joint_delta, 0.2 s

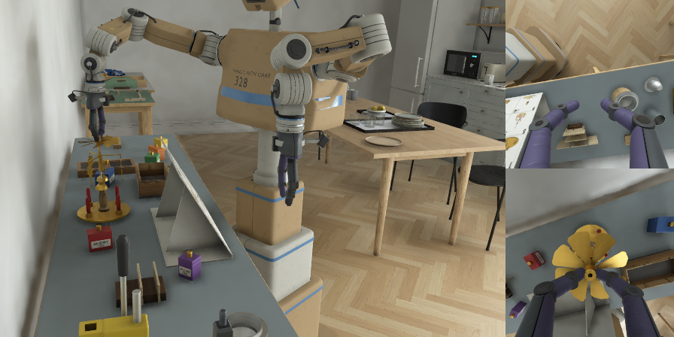R joints 114 36 -128 80 -69 22 -88, 459 -368 276, 2 0 -100, -77 -64 -1, 10, tips 0 -13 145, 0 14 146. L joints 113 42 -123 78 -77 20 -4, 444 405 287, 0 0 -100, 61 79 0, 32, tips 0 25 146, 0 -24 147. Torso joints 612. Base. Camera 1202 977 653, -71 -63 -31, -67 74 3

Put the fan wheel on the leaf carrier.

R496501501502502496503490t500518492i500472486 L500500500500500500500501t500500500i500500500
